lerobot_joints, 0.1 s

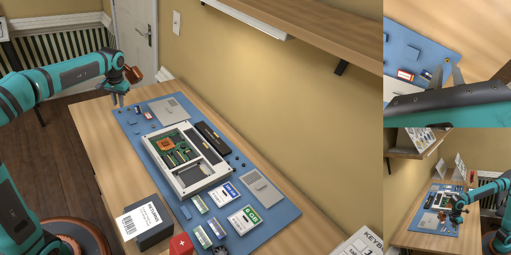R joints -18 -1 101 0 80 -6, 618 179 62, 0 0 -100, -40 92 0, 22. Base. Camera 134 -617 743, 60 44 -67, 65 -75 8
{"j1.pos": -17.9, "j2.pos": -1.0, "j3.pos": 100.7, "j4.pos": -0.1, "j5.pos": 80.1, "j6.pos": -5.8, "grip.pos": 20, "forward.pos": 0.0, "left.pos": 0.0, "turn_left.pos": 0.0}

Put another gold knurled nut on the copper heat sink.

{"j1.pos": -17.8, "j2.pos": -0.8, "j3.pos": 101.2, "j4.pos": -0.1, "j5.pos": 79.4, "j6.pos": -5.9, "grip.pos": 20, "forward.pos": 0.0, "left.pos": 0.0, "turn_left.pos": 0.0}
